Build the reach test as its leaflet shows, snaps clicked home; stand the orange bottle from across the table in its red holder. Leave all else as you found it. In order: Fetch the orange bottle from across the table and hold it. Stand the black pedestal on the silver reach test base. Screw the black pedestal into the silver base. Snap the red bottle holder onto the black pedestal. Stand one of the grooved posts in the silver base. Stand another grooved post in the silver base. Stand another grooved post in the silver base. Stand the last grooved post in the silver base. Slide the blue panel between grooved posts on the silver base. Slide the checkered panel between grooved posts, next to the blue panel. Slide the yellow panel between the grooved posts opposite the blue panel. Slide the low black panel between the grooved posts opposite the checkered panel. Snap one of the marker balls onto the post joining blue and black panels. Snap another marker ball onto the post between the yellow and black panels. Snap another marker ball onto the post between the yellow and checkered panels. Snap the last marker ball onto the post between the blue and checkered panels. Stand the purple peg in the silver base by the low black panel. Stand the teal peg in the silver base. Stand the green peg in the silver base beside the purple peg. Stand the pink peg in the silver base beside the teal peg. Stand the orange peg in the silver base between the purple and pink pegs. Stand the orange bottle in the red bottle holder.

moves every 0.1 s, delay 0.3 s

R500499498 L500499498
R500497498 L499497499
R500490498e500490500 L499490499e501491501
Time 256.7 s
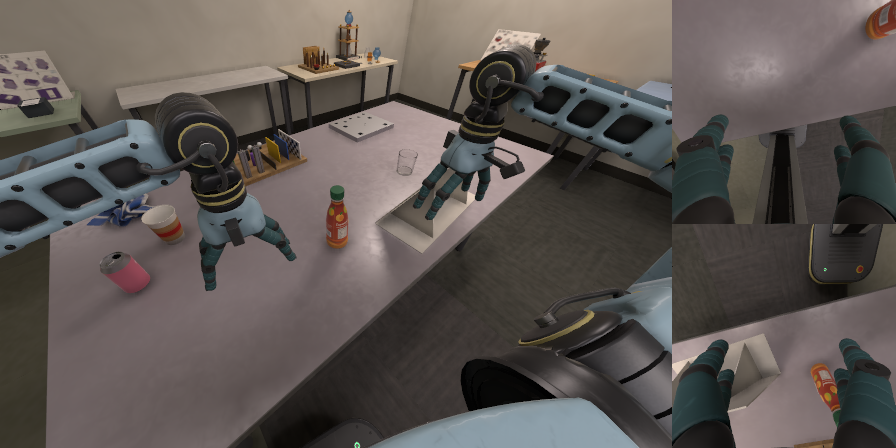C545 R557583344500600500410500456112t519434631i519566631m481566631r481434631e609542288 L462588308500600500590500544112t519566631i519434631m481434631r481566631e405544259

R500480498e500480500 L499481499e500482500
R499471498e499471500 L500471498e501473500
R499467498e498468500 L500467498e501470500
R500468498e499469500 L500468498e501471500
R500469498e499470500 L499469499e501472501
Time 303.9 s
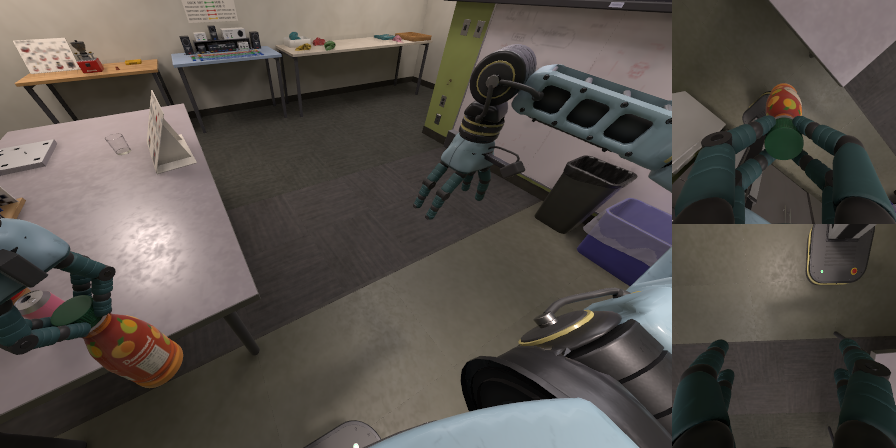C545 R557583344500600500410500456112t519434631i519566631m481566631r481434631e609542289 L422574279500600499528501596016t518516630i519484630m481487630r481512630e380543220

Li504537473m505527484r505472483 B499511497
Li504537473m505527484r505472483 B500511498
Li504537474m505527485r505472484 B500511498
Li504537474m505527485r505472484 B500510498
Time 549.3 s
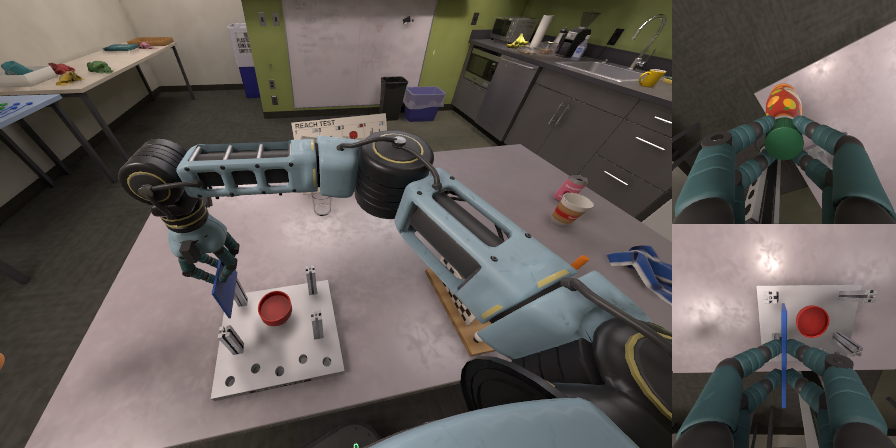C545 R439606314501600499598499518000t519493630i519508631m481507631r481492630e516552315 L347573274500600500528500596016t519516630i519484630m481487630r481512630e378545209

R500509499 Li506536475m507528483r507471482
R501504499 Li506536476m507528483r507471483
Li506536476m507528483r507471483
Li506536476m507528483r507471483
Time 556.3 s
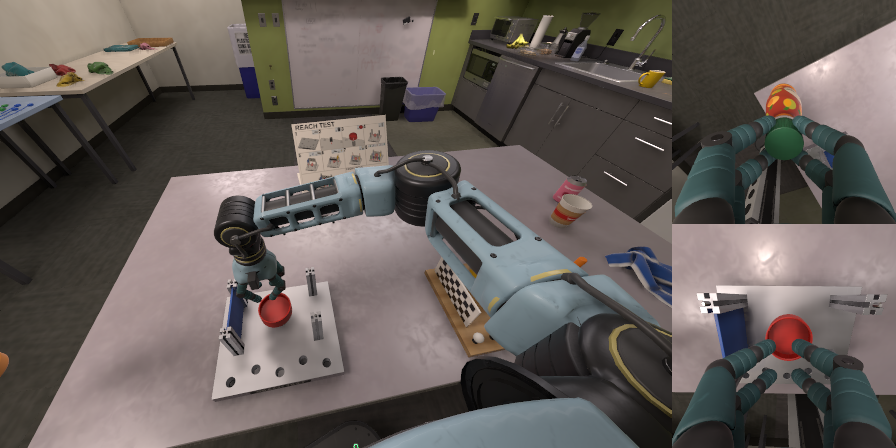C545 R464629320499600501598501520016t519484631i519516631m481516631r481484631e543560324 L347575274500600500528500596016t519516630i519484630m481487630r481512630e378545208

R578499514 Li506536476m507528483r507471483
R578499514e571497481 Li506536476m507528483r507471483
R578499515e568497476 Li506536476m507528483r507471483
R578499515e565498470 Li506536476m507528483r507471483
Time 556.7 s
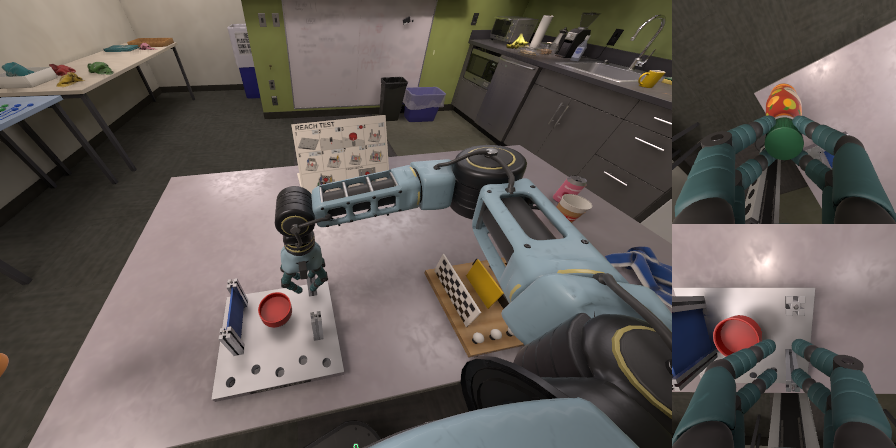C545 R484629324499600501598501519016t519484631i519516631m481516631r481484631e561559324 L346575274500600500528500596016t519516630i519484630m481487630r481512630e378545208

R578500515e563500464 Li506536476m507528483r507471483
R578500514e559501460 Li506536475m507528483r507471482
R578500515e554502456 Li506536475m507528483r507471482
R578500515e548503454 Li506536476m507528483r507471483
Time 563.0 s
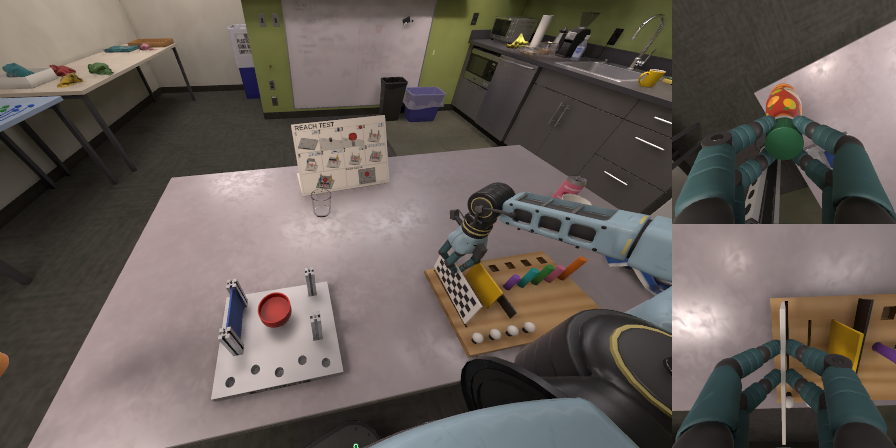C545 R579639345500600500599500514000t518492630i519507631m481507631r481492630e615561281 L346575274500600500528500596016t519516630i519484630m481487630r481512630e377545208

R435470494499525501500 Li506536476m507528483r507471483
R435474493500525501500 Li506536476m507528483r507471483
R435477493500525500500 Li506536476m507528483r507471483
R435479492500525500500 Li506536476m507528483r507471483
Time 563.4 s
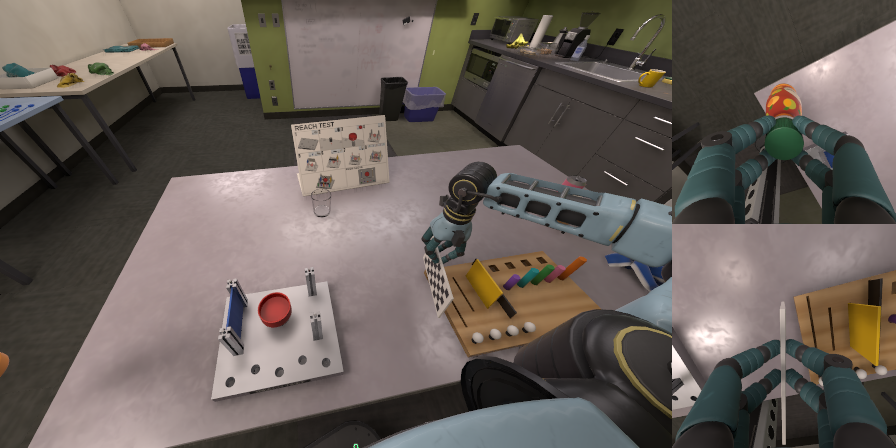C545 R563627344500600500600500492000t518492630i519507631m481507630r481492630e613560285 L346575274500600500528500596016t519516630i519484630m481487630r481512630e377545209

R435479493500525501500e467490543 Li506536476m507528483r507471483e500499503
R435480493500526501500 Li506536475m507528483r507471482
R435480493500526501500 Li506536475m507528483r507471482
R435481493500526501500 Li506536476m507528483r507471483
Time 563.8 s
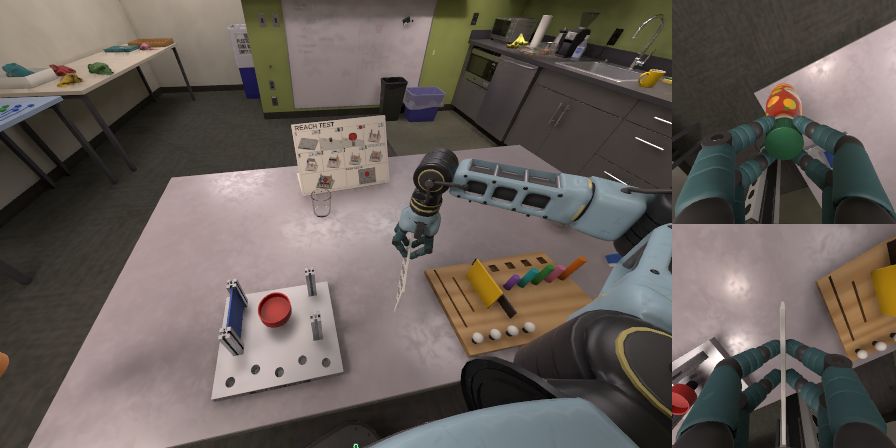C545 R542620342501600500594500466000t518492630i519507631m481507631r481492630e607559296 L346575274500600500528500596016t519516630i519484630m481487630r481512630e377545208

R435481493500526501500 Li506536476m507528483r507471483
R435480493500526501500 Li506536476m507528483r507471483
R435481493500526501500e444486530 Li506536476m507528483r507471483
R435481493500525501500 Li506536476m507528483r507471483
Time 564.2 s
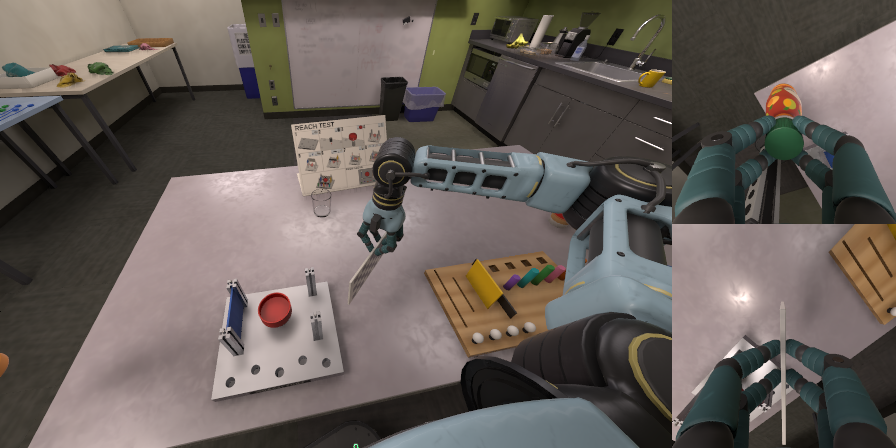C545 R520613340500600500579500439000t518492630i519507631m481507631r481492630e591555312 L346575274500600500528500596016t519516630i519484630m481487630r481512630e377545208

R435482492500525501500 Li506536476m507528483r507471483
R436484492500525501500 Li506536475m507528483r507471482
R436486493500526501500 Li506536475m507528483r507471482
R436490493500526501500 Li506536476m507528483r507471483
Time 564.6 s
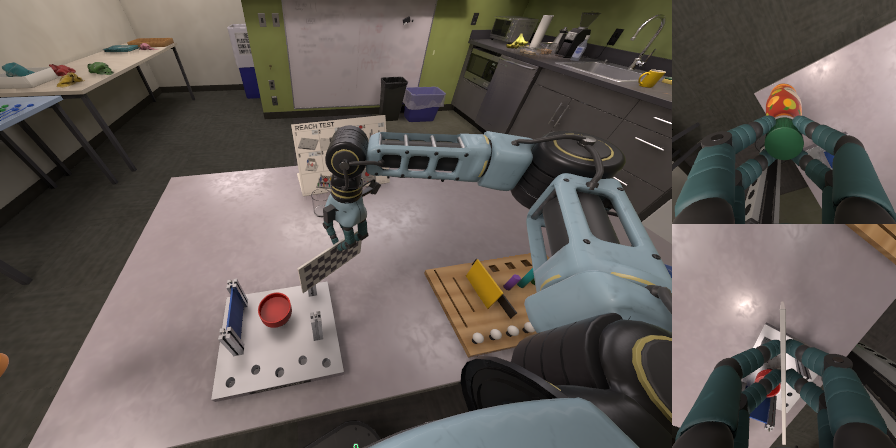C545 R499608338501600500560500420000t518492630i519507631m481507631r481492630e574551320 L346575274500600500528500596016t519516630i519484630m481487630r481512630e378545208

R437496493500525501500 Li506536476m507528483r507471483
R443504494501523501500 Li506536476m507528483r507471483
R454515495501518502500 Li506536476m507528483r507471483
R469522496501513502500 Li506536476m507528483r507471483
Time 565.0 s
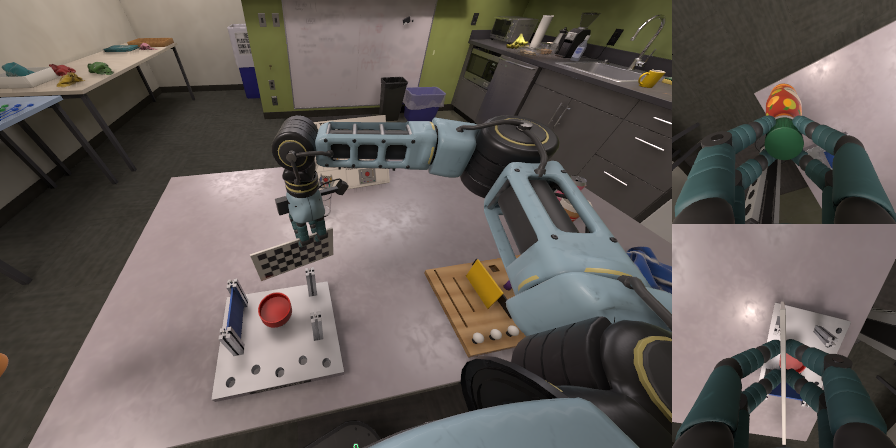C545 R479604336501600499536499407000t518492630i519507631m481507631r481492630e555548324 L346575274500600500528500596016t519516630i519484630m481487630r481512630e378545208

R483524498 Li506536475m507528483r507471482
R494520499 Li506536475m507528483r507471482
R500514500 Li506536476m507528483r507471483
R502508499 Li506536476m507528483r507471483
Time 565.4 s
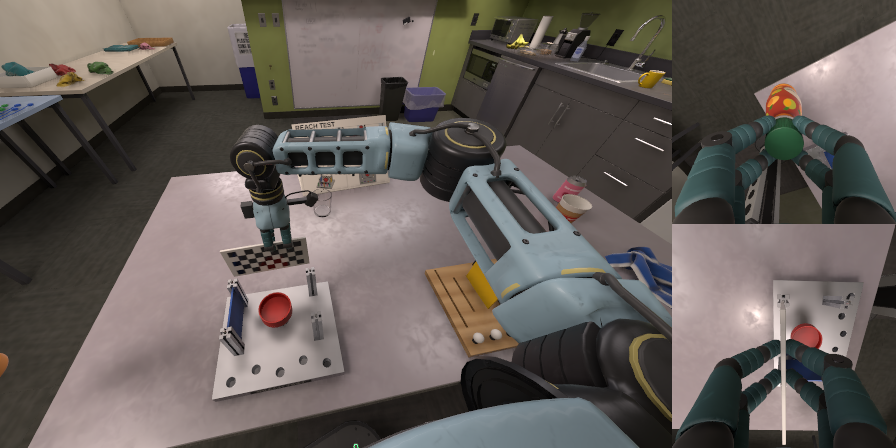C545 R468609335501600500520500402000t518492630i519507631m481507631r481492630e545550324 L347575274500600500528500596016t519516630i519484630m481487630r481512630e378545208

Li506536476m507528483r507471483
Li506536476m507528483r507471483
Li506536476m507528483r507471483
Li506536476m507528483r507471483
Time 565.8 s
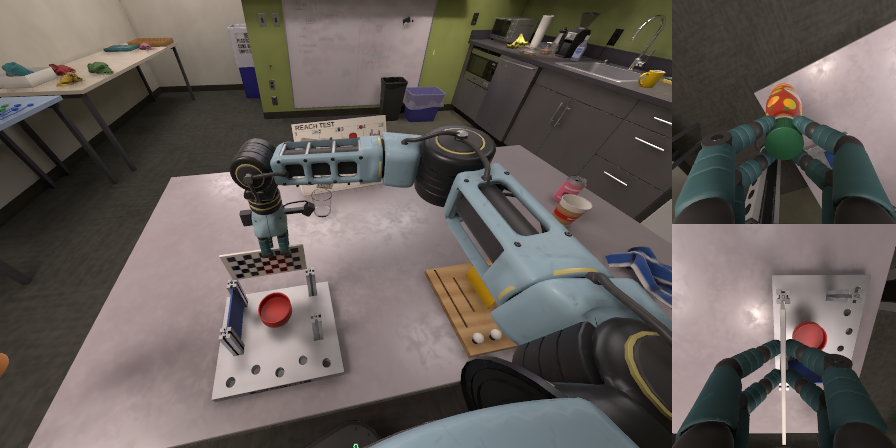C545 R466613335500600500519500402000t518492630i519507631m481507631r481492630e542552324 L346575274500600500528500596016t519516630i519484630m481487630r481512630e378545208

Li506536475m507528483r507471482
Li506536475m507528483r507471482
Li506536476m507528483r507471483
Li506536476m507528483r507471483
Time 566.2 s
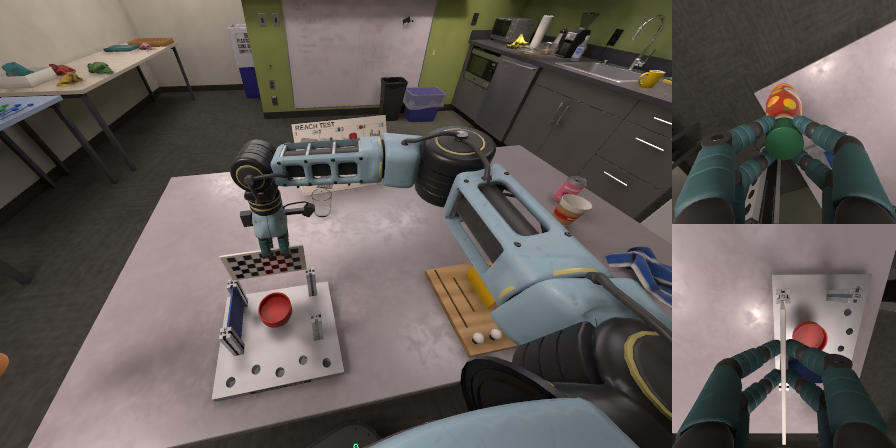C545 R466613335500600500519500402000t518492630i519507631m481507631r481492630e543552324 L346575274500600500528500596016t519516630i519484630m481487630r481512630e378545208

R503499500 Li506536476m507528483r507471483
Li506536476m507528483r507471483
Li506536476m507528483r507471483
Li506536475m507528483r507471482
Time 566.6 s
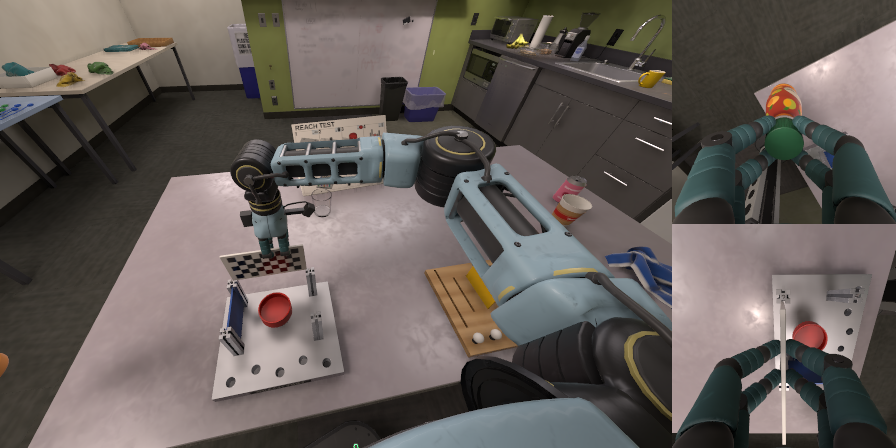C545 R466613335500600500519500402000t518492630i519507631m481507631r481492630e543552324 L346575274500600500528500596016t519516630i519484630m481487630r481512630e378545208

Li506536475m507528483r507471482
Li506536476m507528483r507471483
Li506536476m507528483r507471483
Li506536476m507528483r507471483
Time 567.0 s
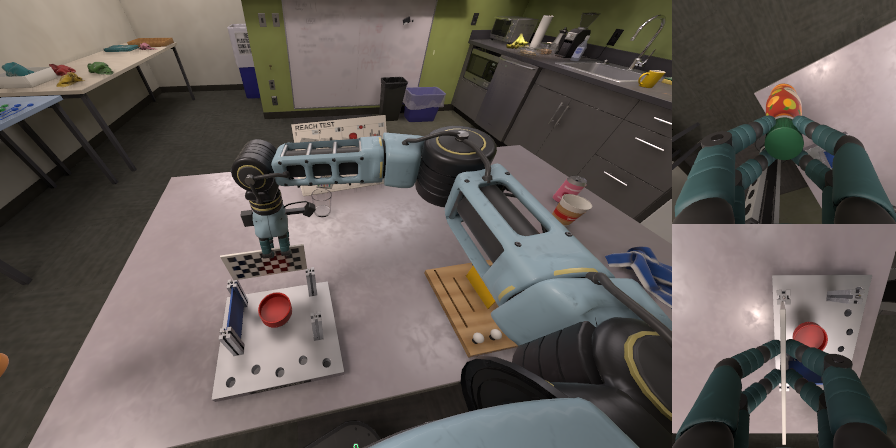C545 R466614335500600500519500402000t518492630i519507631m481507631r481492630e543552324 L346575274500600500528500596016t519516630i519484630m481487630r481512630e378545208

R502500499499501500500t501513493i499478487m499479488r499522487 Li506536476m507528483r507471483
R502501499 Li506536476m507528483r507471483
R502503499 Li506536476m507528483r507471483
R502504499499500500500 Li506536475m507528483r507471482
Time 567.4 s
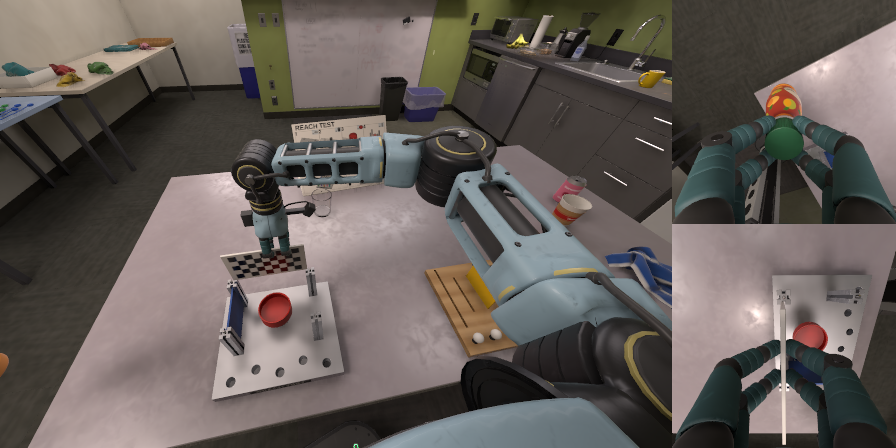C545 R466614335500600500519500402000t518492630i519507631m481507631r481492630e543552324 L346575274500600500528500596016t519516630i519484630m481487630r481512630e378545208

R502505499 Li506536475m507528483r507471482
R502505499 Li506536476m507528483r507471483
R502505499 Li506536476m507528483r507471483
R502505499 Li506536476m507528483r507471483
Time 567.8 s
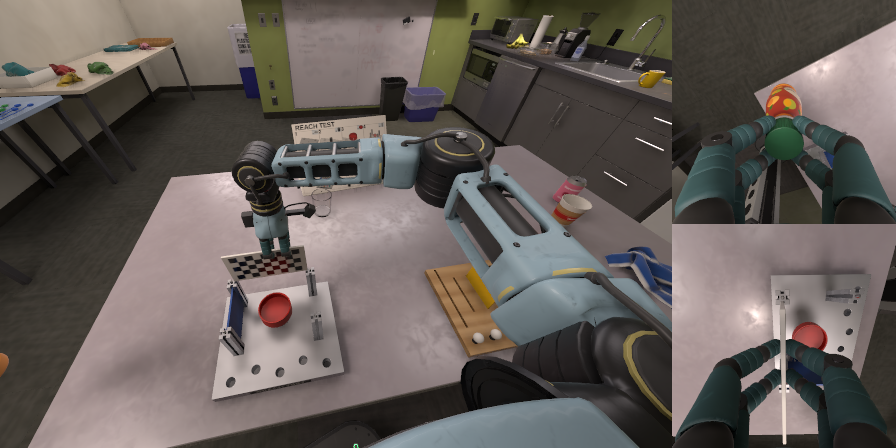C545 R466615335500600499518499402000t519492630i519507631m481507631r481492630e543553324 L346575274500600500528500596016t519516630i519484630m481487630r481512630e378545208

R502505500 Li506536476m507528483r507471483
R502505500 Li506536476m507528483r507471483
R502505500 Li506536475m507528483r507471482
R502505499 Li506536475m507528483r507471482
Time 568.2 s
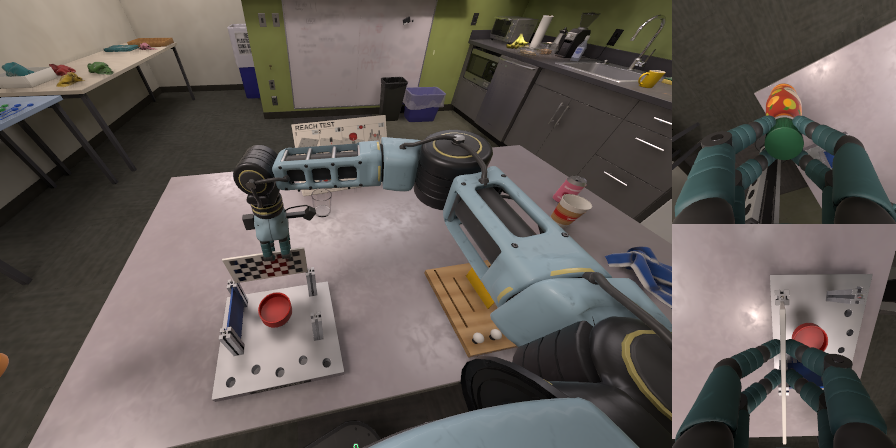C545 R466617335500600499518498402000t519492630i519507631m481507631r481492630e542554324 L346575274500600500528500596016t519516630i519484630m481487630r481512630e378545208

Li506536476m507528483r507471483
R502502499 Li506536476m507528483r507471483
Li506536476m507528483r507471483
Li506536476m507528483r507471483
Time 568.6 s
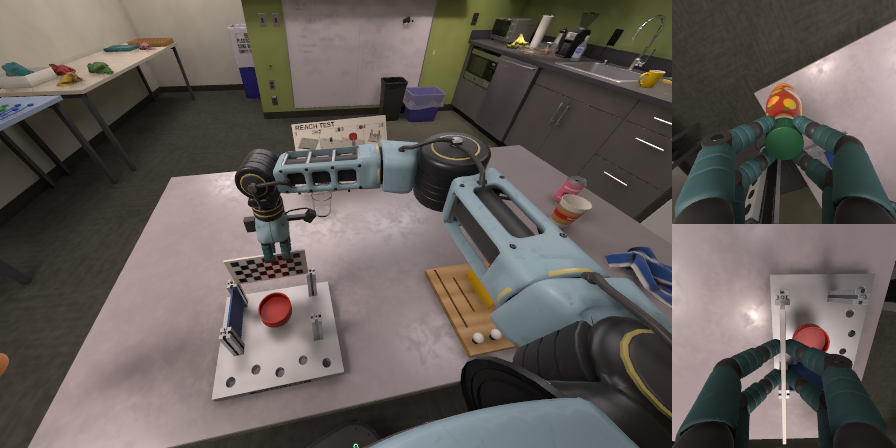C545 R466619335500600498518498402000t519492630i519507631m481507631r481492630e542555324 L347575274500600500528500596016t519516630i519484630m481487630r481512630e378545208

Li506536476m507528483r507471483
Li506536476m507528483r507471483
Li506536475m507528483r507471482
R502505499 Li506536475m507528483r507471482
